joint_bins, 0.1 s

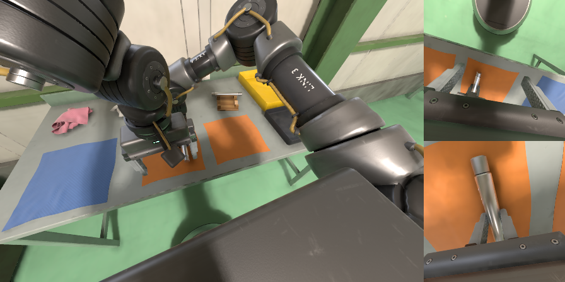R joints 109 2 -123 96 -56 16 8, 512 -49 29, 0 0 -100, -10 -100 0, 24. L joints 134 2 -94 125 -60 33 -140, 318 2 226, 0 0 -100, 0 100 0, 110. Torso joints 634. Base. Head -22 52. Camera 121 -28 523, 57 -23 -79, -37 -93 0

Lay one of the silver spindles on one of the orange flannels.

127 128 128 128 128 127 128 1 128 128 128 128 128 128 128 255 128 128 128 128 128 128
